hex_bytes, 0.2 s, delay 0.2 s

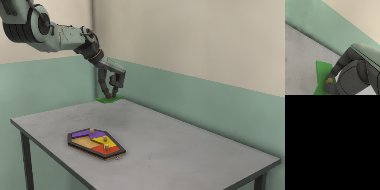R -125 358 1298, 0 100 1, 86 0 50, 2, tips 19 39 148, 23 66 150, 8 54 76, -13 52 68. Camera 483, 0 27 96, 100 0 0

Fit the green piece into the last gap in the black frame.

74B76683581280C9C9FFF800800800800800800800800800800800800
